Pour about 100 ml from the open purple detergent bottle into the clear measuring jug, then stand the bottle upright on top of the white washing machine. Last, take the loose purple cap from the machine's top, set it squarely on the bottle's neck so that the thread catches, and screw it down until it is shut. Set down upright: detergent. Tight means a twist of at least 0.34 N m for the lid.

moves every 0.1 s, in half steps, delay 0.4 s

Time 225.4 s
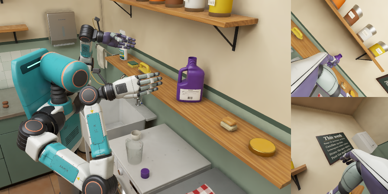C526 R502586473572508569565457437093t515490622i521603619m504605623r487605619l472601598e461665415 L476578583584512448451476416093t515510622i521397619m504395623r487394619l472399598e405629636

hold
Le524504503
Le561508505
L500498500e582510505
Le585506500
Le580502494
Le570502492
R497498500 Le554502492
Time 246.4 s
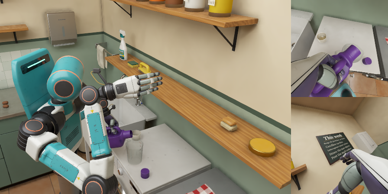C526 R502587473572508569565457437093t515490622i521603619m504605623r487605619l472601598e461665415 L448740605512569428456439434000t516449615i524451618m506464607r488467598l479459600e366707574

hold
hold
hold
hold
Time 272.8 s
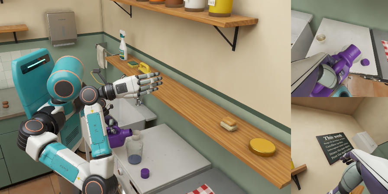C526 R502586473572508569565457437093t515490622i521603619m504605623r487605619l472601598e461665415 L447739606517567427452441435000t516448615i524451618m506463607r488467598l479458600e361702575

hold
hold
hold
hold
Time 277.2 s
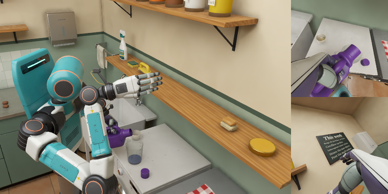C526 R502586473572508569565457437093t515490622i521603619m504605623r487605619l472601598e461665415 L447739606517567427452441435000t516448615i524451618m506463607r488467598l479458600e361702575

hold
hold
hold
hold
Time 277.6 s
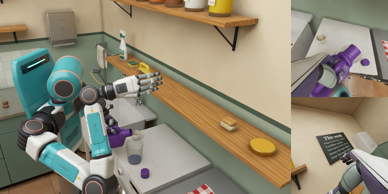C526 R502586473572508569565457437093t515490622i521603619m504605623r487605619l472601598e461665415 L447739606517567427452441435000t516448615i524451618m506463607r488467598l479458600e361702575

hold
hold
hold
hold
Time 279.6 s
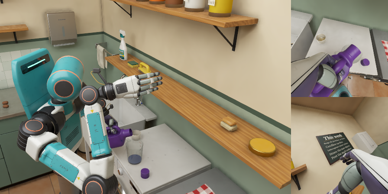C526 R502586473572508569565457437093t515490622i521603619m504605623r487605619l472601598e461665415 L447739606517567427452441435000t516448615i524451618m506463607r488467598l479458600e361702575

hold
hold
hold
hold
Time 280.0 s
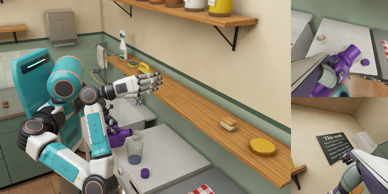C526 R502586473572508569565457437093t515490622i521603619m504605623r487605619l472601598e461665415 L447739606517567427452441435000t516448615i524451618m506463607r488467598l479458600e361702575

hold
hold
hold
hold
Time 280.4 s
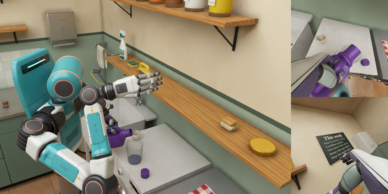C526 R502586473572508569565457437093t515490622i521603619m504605623r487605619l472601598e461665415 L447739606517567427452441435000t516448615i524451618m506463607r488467598l479458600e361702575

hold
hold
hold
hold
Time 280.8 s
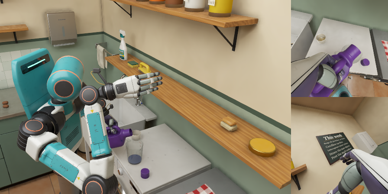C526 R502586473572508569565457437093t515490622i521603619m504605623r487605619l472601598e461665415 L447739606517567427452441435000t516448615i524451618m506463607r488467598l479458600e361702575

hold
hold
hold
hold
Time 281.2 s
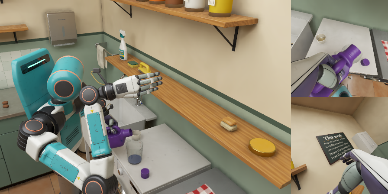C526 R502586473572508569565457437093t515490622i521603619m504605623r487605619l472601598e461665415 L447739606517567427452441435000t516448615i524451618m506463607r488467598l479458600e361702575

hold
hold
hold
hold
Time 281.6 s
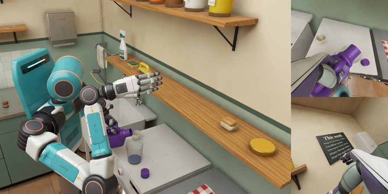C526 R502586473572508569565457437093t515490622i521603619m504605623r487605619l472601598e461665415 L447739606517567427452441435000t516448615i524451618m506463607r488467598l479458600e361702575

hold
hold
hold
hold
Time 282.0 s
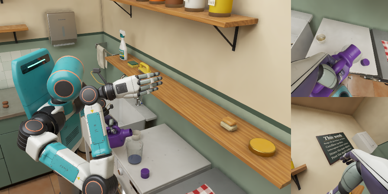C526 R502586473572508569565457437093t515490622i521603619m504605623r487605619l472601598e461665415 L447739606517567427452441435000t516448615i524451618m506463607r488467598l479458600e361702575

hold
hold
hold
hold
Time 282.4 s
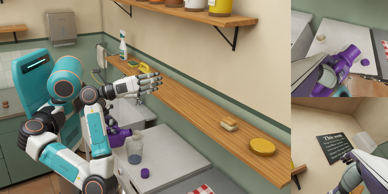C526 R502586473572508569565457437093t515490622i521603619m504605623r487605619l472601598e461665415 L447739606517567427452441435000t516448615i524451618m506463607r488467598l479458600e361702575

hold
hold
hold
hold
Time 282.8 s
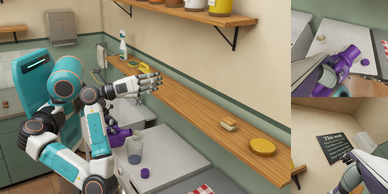C526 R502586473572508569565457437093t515490622i521603619m504605623r487605619l472601598e461665415 L447739606517567427452441435000t516448615i524451618m506463607r488467598l479458600e361702575

hold
hold
hold
hold
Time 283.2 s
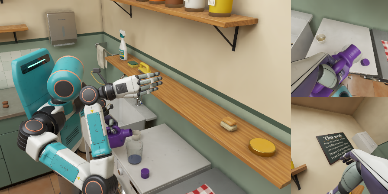C526 R502586473572508569565457437093t515490622i521603619m504605623r487605619l472601598e461665415 L447739606517567427452441435000t516448615i524451618m506463607r488467598l479458600e361702575

hold
hold
hold
hold
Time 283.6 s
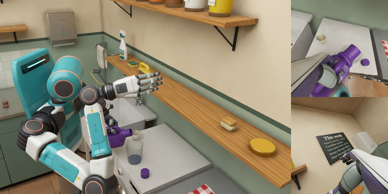C526 R502586473572508569565457437093t515490622i521603619m504605623r487605619l472601598e461665415 L447739606517567427452441435000t516448615i524451618m506463607r488467598l479458600e361702575

hold
hold
hold
hold
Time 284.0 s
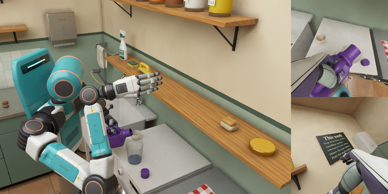C526 R502586473572508569565457437093t515490622i521603619m504605623r487605619l472601598e461665415 L447739606517567427452441435000t516448615i524451618m506463607r488467598l479458600e361702575

hold
hold
hold
hold
